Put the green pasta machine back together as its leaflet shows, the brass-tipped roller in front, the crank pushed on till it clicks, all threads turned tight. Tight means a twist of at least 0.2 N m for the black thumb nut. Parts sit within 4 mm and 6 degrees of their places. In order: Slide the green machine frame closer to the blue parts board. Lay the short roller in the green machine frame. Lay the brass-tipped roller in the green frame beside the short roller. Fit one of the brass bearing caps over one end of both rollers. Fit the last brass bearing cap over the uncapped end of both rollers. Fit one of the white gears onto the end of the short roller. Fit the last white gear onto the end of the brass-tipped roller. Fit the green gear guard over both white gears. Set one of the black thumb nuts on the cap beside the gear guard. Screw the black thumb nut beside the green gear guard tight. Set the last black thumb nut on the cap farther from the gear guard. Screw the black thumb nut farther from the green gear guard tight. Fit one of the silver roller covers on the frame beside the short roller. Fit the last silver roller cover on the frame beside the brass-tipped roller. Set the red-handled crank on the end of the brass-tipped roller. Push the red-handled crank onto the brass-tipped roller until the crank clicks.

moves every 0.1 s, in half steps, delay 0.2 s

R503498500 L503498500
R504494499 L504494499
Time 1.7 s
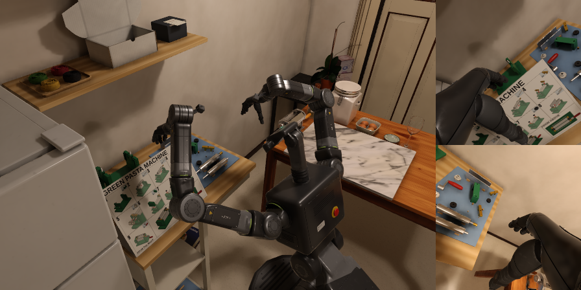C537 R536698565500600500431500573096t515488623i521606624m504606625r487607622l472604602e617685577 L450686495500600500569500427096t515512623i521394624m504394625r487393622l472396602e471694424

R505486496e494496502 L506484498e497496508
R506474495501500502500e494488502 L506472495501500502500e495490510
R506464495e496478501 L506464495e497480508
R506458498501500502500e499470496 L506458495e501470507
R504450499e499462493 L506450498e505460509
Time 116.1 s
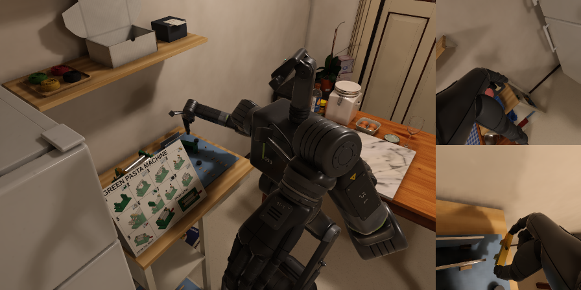C537 R450754625500600500471500596041t515509624i515586625m506544565r491540558l479541552e530715571 L513616325500600500577500564096t515512623i521394624m504394625r487393622l472396602e575631350

Rm500501499r500501499l500501499
hold
R499488494
R495472487500498500500r500502499
R486452475500494500500
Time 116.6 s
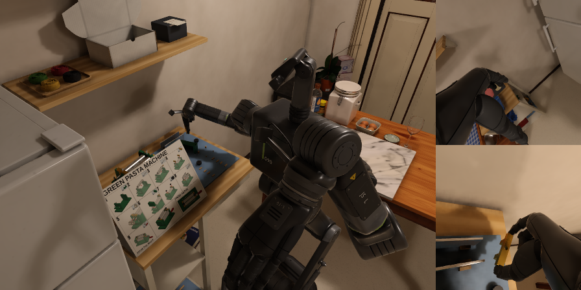C537 R450754625500600500471500596041t515509624i515586625m506545563r490542556l478542551e529715571 L513616325500600500577500564096t515512623i521394624m504394625r487393622l472396602e575631350

R481438465500490500500
R473424455500484500500e494478517
R468414447500480500500e488474520
R462410436498478501500e480472522
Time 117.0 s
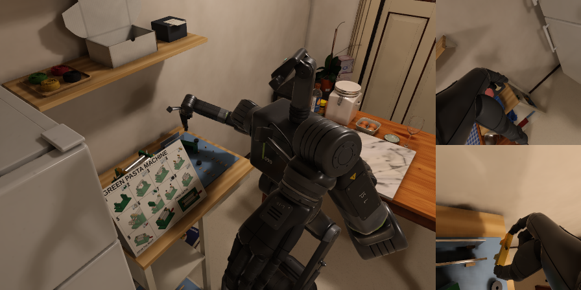C537 R447745620500600500466500594041t515509624i515586625m506545563r490543556l478542551e529714573 L513616325500600500577500564096t515512623i521394624m504394625r487393622l472396602e575631350

R458416427498476501500
R454434420498474501500
R446456411500472500500
R443478406499470498500
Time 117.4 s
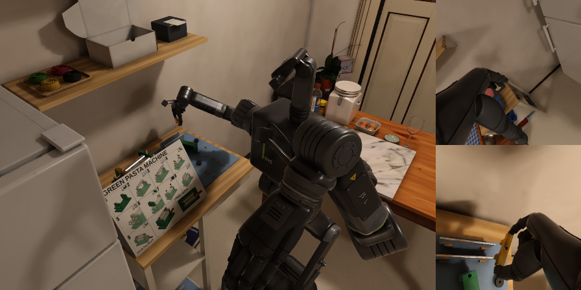C537 R439728608499600500452500588041t515509624i515586625m506545563r490543556l478542551e526709576 L513616325500600500577500564096t515512623i521394624m504394625r487393622l472396602e575631350

R441492402497470499500e460494502
R440496400498472501500e459494500
R442496399498474501500e454492500
R442496399499474503500e449492499
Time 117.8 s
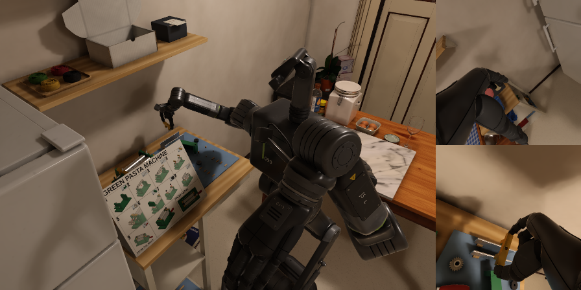C537 R428725589500600499435501576041t515509624i515586625m506545563r490544556l478542551e518707577 L513616325500600500577500564096t515512623i521394624m504394625r487393622l472396602e575631350

R443498401498474501500e446488498
R443498406498476501500e443486495
R446500411498480501500e444484494
R456510424498484501500
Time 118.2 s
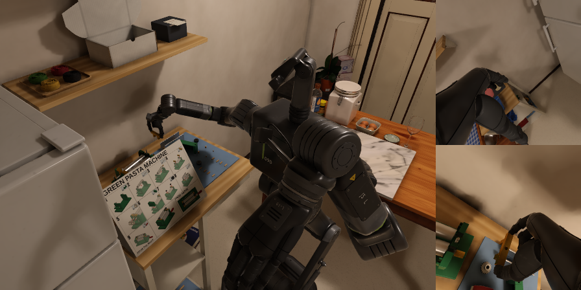C537 R417725570500600498423501564041t515509624i515586625m506545563r490544556l478542551e508705577 L513616325500600500577500564096t515512623i521394624m504394625r487393622l472396602e575631350

R466522439498486501500
R478528460498490501500
R489530476
R496522489
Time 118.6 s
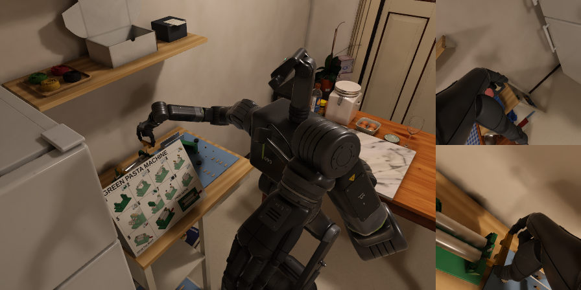C537 R408728556500600498416501555041t515509624i515586625m506545563r490544556l478542551e498703576 L513616325500600500577500564096t515512623i521394624m504394625r487393622l472396602e575631350

hold
hold
hold
hold
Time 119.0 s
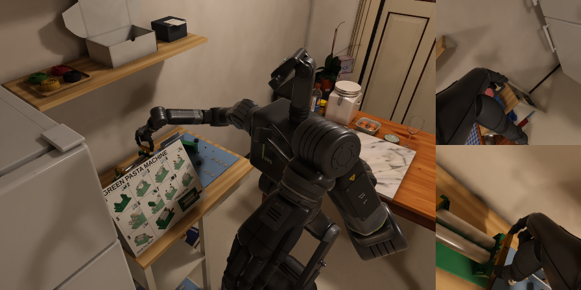C537 R407732553500600497416501554041t515509624i515586625m506545563r490543556l478542551e497704575 L513616325500600500577500564096t515512623i521394624m504394625r487393622l472396602e575631350

hold
hold
R502498499
hold
hold
R502496499
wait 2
R504500498504498500500
R504502498507498501500
R501506497
R501508497
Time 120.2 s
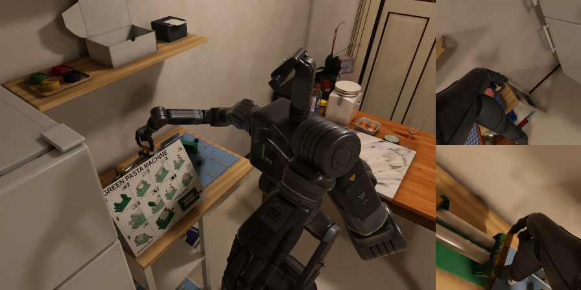C537 R407732554500600498415501553041t515509624i515586625m506545563r490544556l478542551e497704575 L513616325500600500577500564096t515512623i521394624m504394625r487393622l472396602e575631350

R502510499
R502510499
R502510499
R502508499
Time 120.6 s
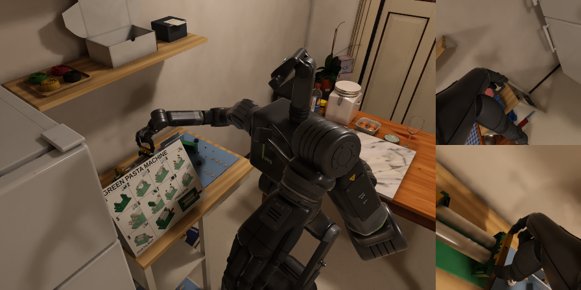C537 R407734554500600500415499553041t515509624i515586625m506545563r490544556l478542551e498704575 L513616325500600500577500564096t515512623i521394624m504394625r487393622l472396602e575631350

R502508499
R501508497
R501510497
R502510499
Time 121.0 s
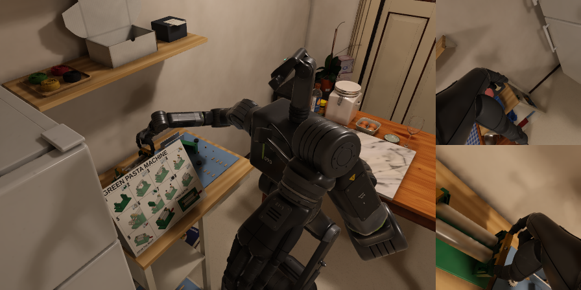C537 R407737554500600500415499553041t515509624i515586625m506545563r490544556l478542551e499705574 L513616325500600500577500564096t515512623i521394624m504394625r487393622l472396602e575631350

R502510499e502498504
R502508499
R502496499
hold
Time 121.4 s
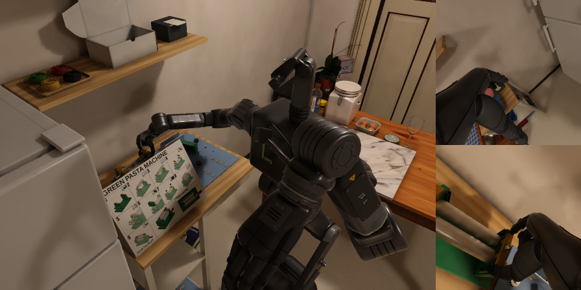C537 R407739554499600500415499553041t515509624i515585625m506545563r490544556l478542551e499705574 L513616325500600500577500564096t515512623i521394624m504394625r487393622l472396602e575631350

hold
hold
hold
hold
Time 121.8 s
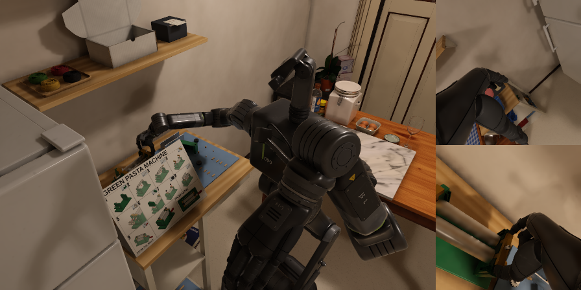C537 R407739554500600500415500553041t515509624i515586625m506545563r490544556l478542551e499705575 L513616325500600500577500564096t515512623i521394624m504394625r487393622l472396602e575631350

R501498497t500520498i502479498
Rt500508500i501491500
Rt500499500i500501500
hold
Rt501499500i500501500
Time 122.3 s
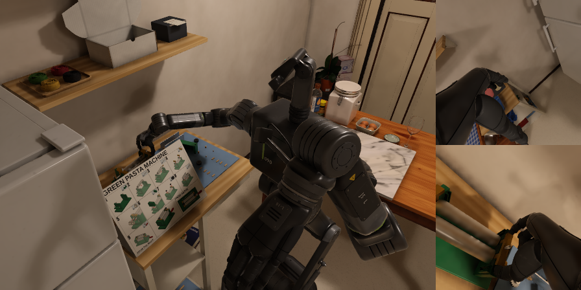C537 R407739554500600500415499553042t514508624i515586625m506545563r490544556l478542551e499705575 L513616325500600500577500564096t515512623i521394624m504394625r487393622l472396602e575631350

Rt501498500i500502500
Rt500495500i500504500m500500501
Rt500492500i500507500m500499505r500499502l500499501
Rt500494500i500505500m500498507r500498506l500498505
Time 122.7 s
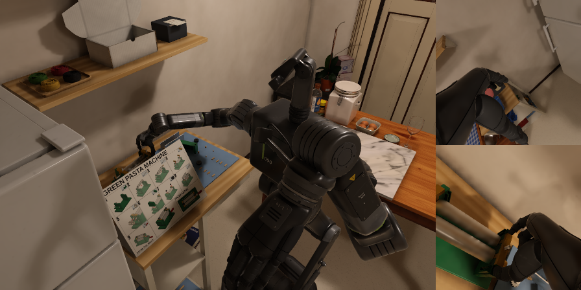C537 R407739554500600500415500553046t515506624i515589625m506545563r490543556l478542551e499705575 L513616325500600500577500564096t515512623i521394624m504394625r487393622l472396602e575631350

Rt500497500i500502500m500498508r500498504l500499504
R502496499m500500506r500498506l501499506
R504484503500498500500m500501504r500499505
R508468507500496500500l501499504
